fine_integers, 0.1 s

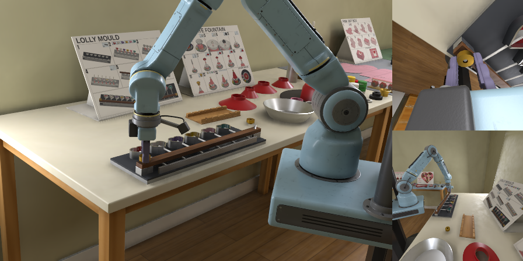R 505 160 844, -1 0 -100, 42 -91 0, 27. Base. Camera 145 1149 1303, 22 -91 -34, -96 -26 7
50534,15998,84401,30643,6808,-105,2710,0,0,0

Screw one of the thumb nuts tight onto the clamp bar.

51261,16067,84402,31319,-533,-85,2124,5,4,2
